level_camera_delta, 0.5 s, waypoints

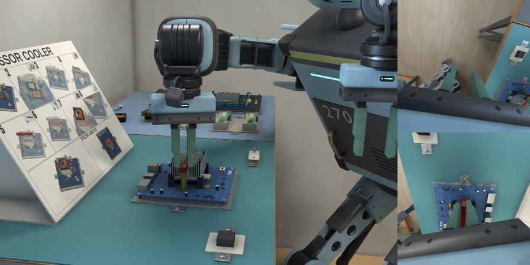R -26 271 761, 1 100 -1, -99 1 -11, 13. L 261 200 619, 1 100 0, -99 1 16, 34. Base. Camera 348, 0 28 96, 100 -1 0

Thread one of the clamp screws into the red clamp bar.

R500500499498369502500 L500500500 B500500500
